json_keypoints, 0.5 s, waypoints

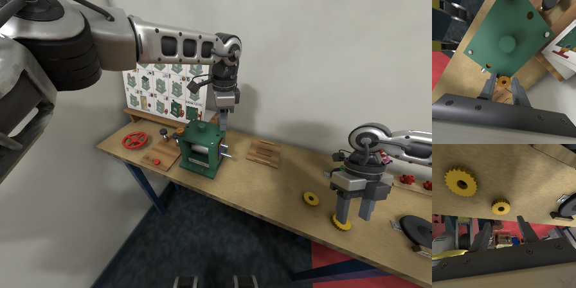R 255 -358 898, -50 -5 -87, 11 -99 0, 55. L 514 -27 1007, 0 0 -100, 100 7 0, 33. Base. Camera 122 -1 1292, 72 -1 -70, -1 -100 0
{"right": {"points": [315.2, -351.1, 1001.4, 251.4, -320.0, 897.6, 259.3, -395.0, 897.6]}, "left": {"points": [513.7, -26.6, 1126.9, 540.4, -25.2, 1007.0, 487.8, -28.7, 1006.8]}, "base": [0.0, 0.0, 0.000]}

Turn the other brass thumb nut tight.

{"right": {"points": [315.3, -350.9, 1001.3, 251.5, -319.7, 897.5, 259.5, -394.8, 897.5]}, "left": {"points": [514.4, -26.5, 1126.8, 530.8, -23.7, 1006.8, 497.7, -30.0, 1006.8]}, "base": [0.1, 0.0, 0.000]}
